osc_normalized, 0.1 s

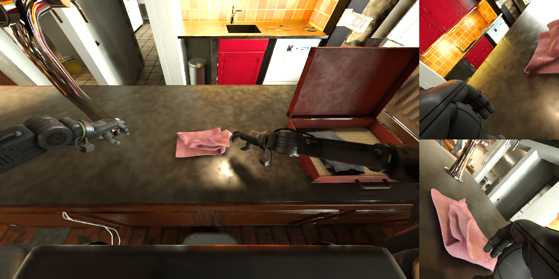R 471 -120 84, 23 23 -95, 67 67 32, 35, tips 13 16 104, 17 63 105, 3 63 105, -10 63 103, -23 65 92. L 468 342 134, 16 -7 -98, -90 41 -17, 32, tips 13 -17 105, 17 -62 105, 3 -62 105, -10 -62 102, -23 -64 92. Base. Head 0 52. Camera 128 1 556, 62 0 -79, 0 -100 0

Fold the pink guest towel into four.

[-0.003, 0.037, -0.038, 0.051, -0.056, 0.000, 0.14, 0.000, 0.000, 0.000, 0.000, 0.000, 0.000, 0.000, 0.000, 0.000, 0.000, 0.000, 0.000, 0.000, 0.000, 0.000, 0.000, 0.000, 0.000, 0.000, 0.000, 0.000, 0.20, 0.000, 0.000, 0.000, 0.000, 0.000, 0.000, 0.000, 0.000, 0.000, 0.000, 0.000, 0.000, 0.000, 0.000, 0.000, 0.000, 0.000, 0.000, 0.000, 0.000]
